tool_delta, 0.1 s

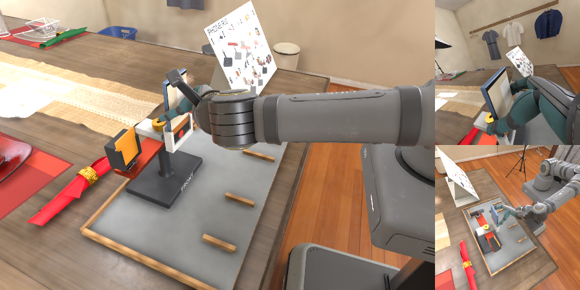R -74 280 450, -75 53 39, 45 -1 89, 76, tips 13 -4 104, 18 85 105, 3 85 105. Base. Camera 515, 1 64 77, 100 -2 0

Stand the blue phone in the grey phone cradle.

R500500463500500500505t500492499i500505499m500505500 B500500500
